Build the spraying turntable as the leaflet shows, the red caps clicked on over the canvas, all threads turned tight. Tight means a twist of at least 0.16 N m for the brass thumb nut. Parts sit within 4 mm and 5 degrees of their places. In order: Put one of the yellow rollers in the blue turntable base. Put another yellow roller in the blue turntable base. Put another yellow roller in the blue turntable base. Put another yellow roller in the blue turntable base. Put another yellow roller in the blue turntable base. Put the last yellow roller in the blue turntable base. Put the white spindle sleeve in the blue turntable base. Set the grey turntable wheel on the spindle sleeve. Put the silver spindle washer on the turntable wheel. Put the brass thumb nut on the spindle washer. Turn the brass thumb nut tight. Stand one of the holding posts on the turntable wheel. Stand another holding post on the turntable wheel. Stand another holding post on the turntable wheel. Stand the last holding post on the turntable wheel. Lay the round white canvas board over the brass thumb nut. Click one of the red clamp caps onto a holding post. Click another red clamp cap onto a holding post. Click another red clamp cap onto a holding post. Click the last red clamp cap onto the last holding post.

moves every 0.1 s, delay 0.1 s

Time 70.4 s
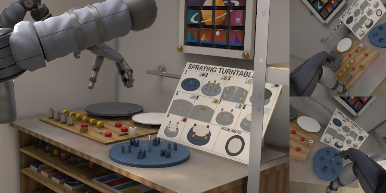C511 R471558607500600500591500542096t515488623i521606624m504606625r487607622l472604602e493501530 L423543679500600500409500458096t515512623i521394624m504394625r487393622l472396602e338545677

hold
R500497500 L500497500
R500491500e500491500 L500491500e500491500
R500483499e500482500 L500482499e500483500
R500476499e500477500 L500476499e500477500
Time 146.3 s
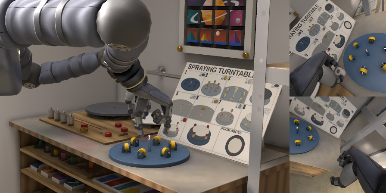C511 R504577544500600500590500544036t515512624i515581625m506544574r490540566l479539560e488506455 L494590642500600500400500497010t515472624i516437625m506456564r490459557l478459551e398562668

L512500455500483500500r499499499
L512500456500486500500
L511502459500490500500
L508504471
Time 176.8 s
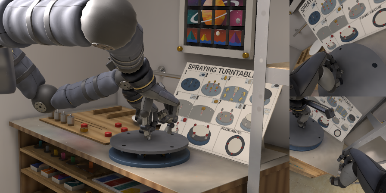C511 R507577543500600500582500558036t515512624i515581625m506544574r490540566l479539559e482506451 L501598613500600500450500413003t518466606i519442608m507456567r490459560l478459555e418573625

L500503500
L500506501
L500507501
L500507500
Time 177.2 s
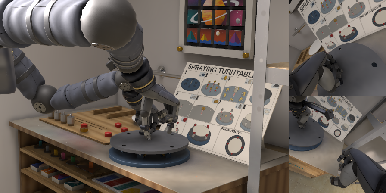C511 R507577543500600500582500558036t515512624i515581625m506544574r490540566l479539559e482506451 L501600613500600500450500413003t518466606i519442608m507456567r490459560l478459555e418573625

L500507500
L499506500
L499504500
hold
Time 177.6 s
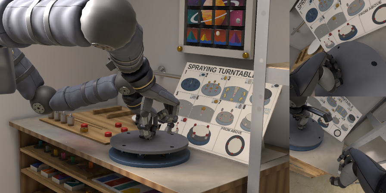C511 R507577543500600500582500558036t515512624i515581625m506544574r490540566l479539559e482506451 L501603613500600500450500413003t518466606i519442608m507456567r490459560l478459555e417574624

hold
Lt499499500i500502499
Lt500499500i500501500
Lt500501500i500499500
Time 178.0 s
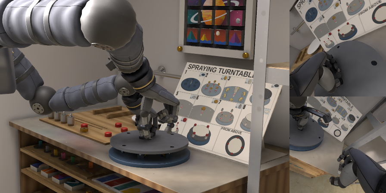C511 R507577543500600500582500558036t515512624i515581625m506544574r490540566l479539559e482506451 L501603613500600500450500413003t518466606i519442608m507456567r490459560l478459555e417574624

Lt501502500i500497500
Lt501504500i500496500
Lt500506500i499492500m500500503r500500502l500500502
Lt499505500m500500505r500501504l501501503
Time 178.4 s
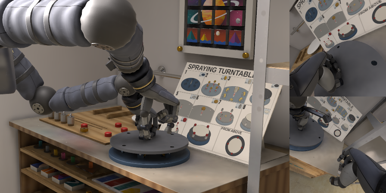C511 R507577543500600500582500558036t515512624i515581625m506544574r490540566l479539559e482506451 L501603613500600500450500413006t518469606i519439608m507456567r490459560l478459555e417574624

Li499495500m500500505r500501504
Lm500500504r500501503l501501503
Lr500500502
L500499500
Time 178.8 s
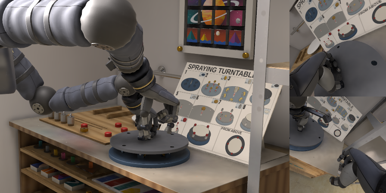C511 R507577543500600500582500558036t515512624i515581625m506544574r490540566l479539559e482506451 L501603613500600500450500413014t517473606i517432608m507456573r490460565l479461559e417574624

L500495500r500500501
L500490500m500500501
L500484500
L500480500
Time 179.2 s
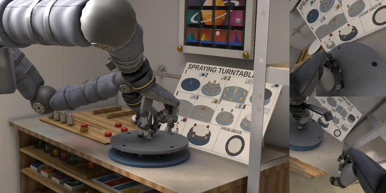C511 R507577543500600500582500558036t515512624i515581625m506544574r490540566l479539559e482506451 L501600613500600500450500413014t517473606i517432608m507456574r490460566l479461559e417574624

L500482500
L500487500
L500493500
hold
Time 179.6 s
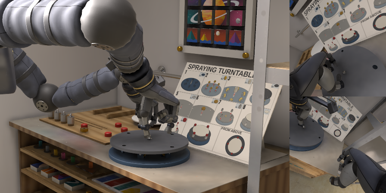C511 R507577543500600500582500558036t515512624i515581625m506544574r490540566l479539559e482506451 L501593613500600500450500413014t517473606i517432608m506456574r490460566l479461559e420572625

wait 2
Lt500503504i499496506m499500504
Lt501512514i500485515m499496522
Lt501526517i503471516m498473543
Lt499531512i505470509m500448544
